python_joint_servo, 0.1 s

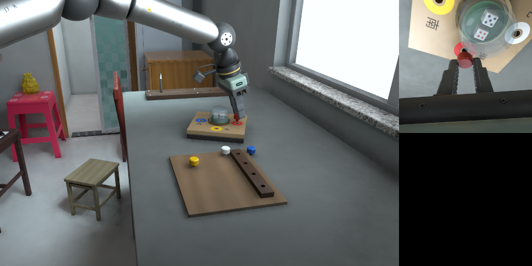R joints -25 69 -45 56 44 53 2, 790 53 63, 29 -8 -95, 27 96 0, 20. Torso joints 532. Base. Camera 187 -629 383, 52 76 -39, 83 -56 1
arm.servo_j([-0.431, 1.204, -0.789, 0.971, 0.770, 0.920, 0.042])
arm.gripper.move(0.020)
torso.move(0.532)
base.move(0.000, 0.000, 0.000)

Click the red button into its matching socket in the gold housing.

arm.servo_j([-0.429, 1.209, -0.787, 0.964, 0.770, 0.921, 0.044])
arm.gripper.move(0.010)
